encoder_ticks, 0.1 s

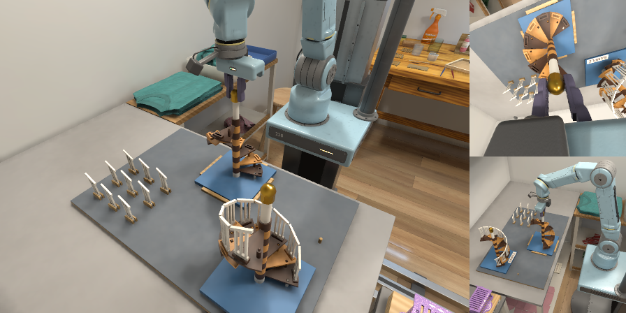R joints 5 11 -4 109 -18 71 156, 472 -54 285, 0 1 -100, 9 100 1, 22. Torso joints 503. Base. Camera 939 286 566, -63 -45 -64, -57 82 -1
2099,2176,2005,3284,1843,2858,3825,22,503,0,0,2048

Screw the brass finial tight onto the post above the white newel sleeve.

2093,2173,1998,3288,1845,2856,3874,0,503,0,0,2048
